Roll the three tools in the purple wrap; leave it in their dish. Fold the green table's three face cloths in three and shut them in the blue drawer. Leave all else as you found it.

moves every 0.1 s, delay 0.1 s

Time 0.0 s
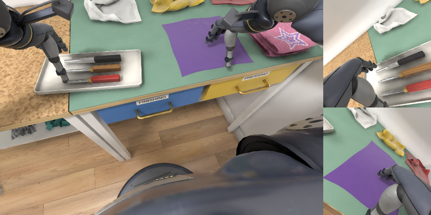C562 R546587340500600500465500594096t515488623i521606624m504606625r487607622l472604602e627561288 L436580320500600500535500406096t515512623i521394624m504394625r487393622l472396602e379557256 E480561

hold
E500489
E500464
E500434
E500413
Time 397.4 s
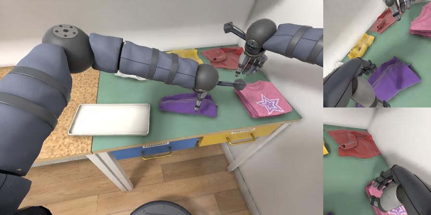C552 R582607372492600499570506571021t515529624i521565625m504565626r487565621l472567610e613545287 L537619346500600501485501401085t515503625i521403626m504404626r488403622l473402606e455549316 E505552

L512519501500498500500
L512521502500497500500t500496500i500503500m500504500r500505500l500504502
Re500501500 L509518502501497500500t500496500i500503500m500503500e511520498
L505515501i500503500e506522499
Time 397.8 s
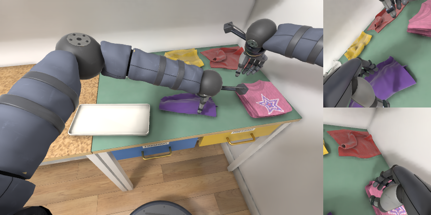C552 R582607372492600499570506571021t515529624i521565625m504565626r487565621l472567610e613545287 L541626347500600501488501401076t515499625i521407626m504408626r488408622l473407608e461556315 E505552

L502512500500499500500i501500500e503518499
L500510500t500491500i500504500m500503499e501513499
L500510500t500498500i500500499m500501500e500512499
L500509499t500491500i500505500m500502500e499513499
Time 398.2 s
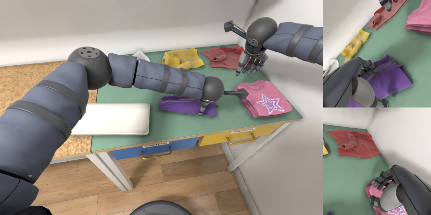C552 R582607372492600499570506571021t515529624i521565625m504565626r487565621l472567610e613546287 L542632347500600501490501401067t515492625i521410626m504411625r488409622l473407608e461562315 E505552

L500506500t500505500i500499500m500498500e498511499
Le497508499
hold
hold
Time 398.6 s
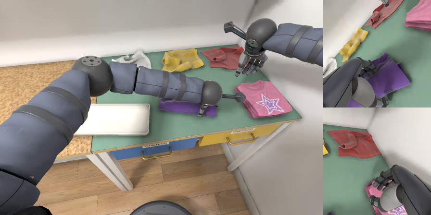C552 R582607372492600499570506571021t515529624i521565625m504565626r487565621l472567610e613545287 L542634347500600501489501401071t515496625i521410626m504410625r488409622l473407608e461566315 E505552

hold
L500501500
L500503500e498507499
L500504499e498512498
L499503500e499509499
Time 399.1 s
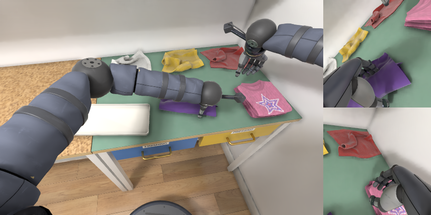C552 R582607372492600499570506571021t515529624i521565625m504565626r487565621l472567610e613545287 L542635347500600501490501401072t515497625i521410626m504409625r488409622l473407608e460569314 E505552

Le499506499
hold
hold
hold
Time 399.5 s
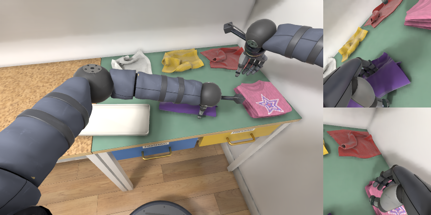C552 R582607372492600499570506571021t515529624i521565625m504565626r487565621l472567610e613546287 L542636347500600501490501401072t515497625i521410626m504409625r488409622l473407608e460571314 E505552

hold
hold
hold
L499500499
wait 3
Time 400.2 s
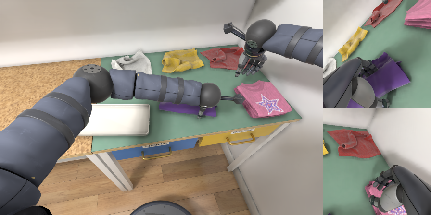C552 R582607372492600499570506571021t515529624i521565625m504565626r487565621l472567610e613546287 L542636347500600501489501401072t515497625i521409625m504409625r488409622l473407608e460571314 E505552

Lt500493500i500508500m500508500r500508500l500507501
Lt500490500i500511500m500512500r500512500l500510501
Lt500490500i500511500m500512500r500512500l500509501
Lt500492500i500505500m500505500r500505500l500505500
L500500500t500498500i500504500m500504500r500504500l500504500
